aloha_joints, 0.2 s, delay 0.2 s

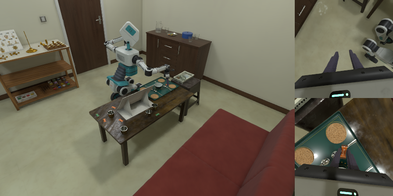R joints 93 113 -97 114 81 -81 44, 269 -575 69, 9 -10 -99, -68 -73 1, 24. L joints 108 90 -82 129 108 -95 -3, 334 329 218, 18 -19 -97, -71 -71 0, 45. Torso joints 27. Base. Camera -1257 -1789 1245, 56 58 -59, 73 -68 2
[1.884, 1.574, -1.427, 2.258, 1.886, -1.656, -0.045, 0.35, 1.625, 1.980, -1.691, 1.990, 1.422, -1.422, 0.768, 0.19, 0.027, 0.000, 0.000, 0.000]

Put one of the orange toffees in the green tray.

[1.886, 1.572, -1.426, 2.257, 1.888, -1.657, -0.044, 0.35, 1.601, 1.777, -1.674, 1.941, 1.495, -1.378, 0.290, 0.00, 0.026, 0.000, 0.000, 0.000]
